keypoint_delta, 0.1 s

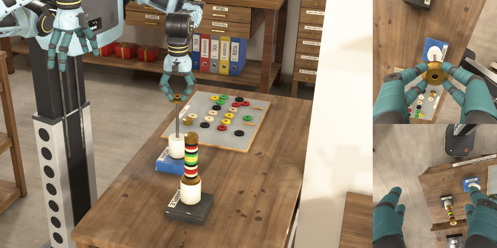R -287 501 1304, 0 100 0, 52 0 86, 112, tips 19 -66 131, 19 66 131, -19 66 131, -19 -66 131. L -22 694 1493, -1 100 -1, -100 -1 9, 22, tips 20 18 129, 19 -19 130, -19 -22 130, -19 23 131. Base. Camera 953, 0 47 88, 100 -1 0

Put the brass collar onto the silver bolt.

R500500501500500499500500499t500500500i500500500m500500500r500500500 L501503507513499489483499492t498480491i500533482m500535482r500463481 B500500500
